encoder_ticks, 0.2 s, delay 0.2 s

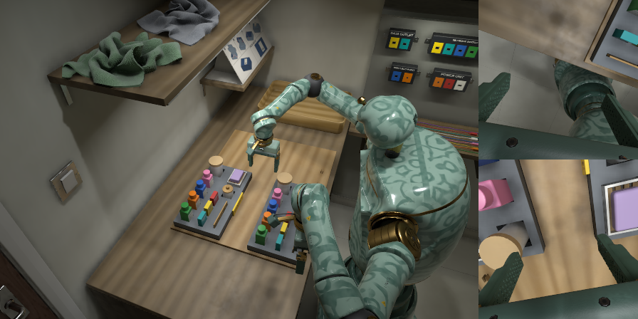R joints 118 33 -100 101 -110 105 -50, 505 -137 143, -1 -1 -100, 99 -13 -1, 90. L joints 145 70 -101 139 164 -121 112, 318 266 230, 0 0 -100, 0 -100 0, 110. Torso joints 238. Base. Camera 328 828 1058, 20 -72 -67, -97 -24 -3
3391,2424,907,3195,798,3240,1484,90,3695,2840,904,3632,3909,667,3326,110,238,0,0,2048

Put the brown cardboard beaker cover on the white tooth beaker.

3386,2382,887,3061,802,3236,1391,93,3695,2840,904,3632,3909,667,3326,110,238,0,0,2048
